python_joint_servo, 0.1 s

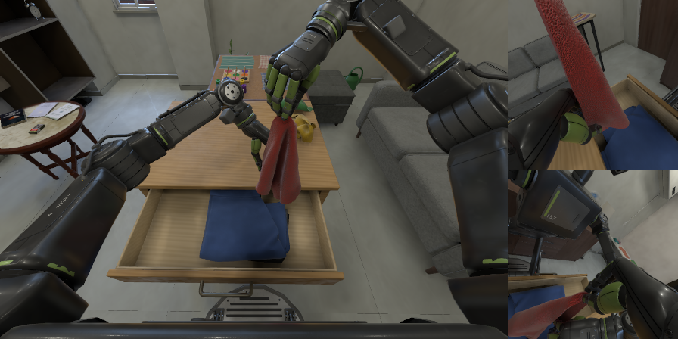R joints 95 25 -69 68 140 -104 -77, 437 -63 1117, -13 24 -96, -72 65 26, 0, tips 19 36 125, 22 51 126, 5 48 126, -13 47 122, -27 49 109. L joints 74 13 -68 68 107 -85 -38, 461 -30 913, -33 3 -94, 9 100 0, 0, tips 15 -38 125, 21 -50 125, 3 -50 125, -12 -47 121, -28 -49 109. Torso joints 371. Base. Head 0 50. Camera 101 -1 1335, 64 0 -77, 0 -100 0
right.servo_j([1.666, 0.434, -1.198, 1.188, 2.439, -1.809, -1.344])
right.gripper.move(0.000)
right.move_thumb(0.019, 0.036, 0.125)
right.move_index(0.022, 0.051, 0.126)
right.move_middle(0.005, 0.048, 0.126)
right.move_ring(-0.013, 0.047, 0.122)
right.move_little(-0.027, 0.049, 0.109)
left.servo_j([1.292, 0.234, -1.189, 1.181, 1.862, -1.477, -0.662])
left.gripper.move(0.000)
left.move_thumb(0.015, -0.038, 0.125)
left.move_index(0.021, -0.050, 0.125)
left.move_middle(0.003, -0.050, 0.125)
left.move_ring(-0.012, -0.047, 0.121)
left.move_little(-0.028, -0.049, 0.109)
torso.move(0.371)
base.move(0.000, 0.000, 0.000)
head.move(0.000, 0.873)

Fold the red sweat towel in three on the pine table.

right.move_thumb(0.020, 0.075, 0.105)
right.move_index(0.018, 0.028, 0.115)
right.move_middle(0.005, 0.038, 0.120)
left.move_thumb(0.020, -0.075, 0.105)
left.move_index(0.019, -0.028, 0.115)
left.move_middle(0.005, -0.041, 0.120)
left.move_ring(-0.012, -0.046, 0.121)
left.move_little(-0.028, -0.050, 0.109)
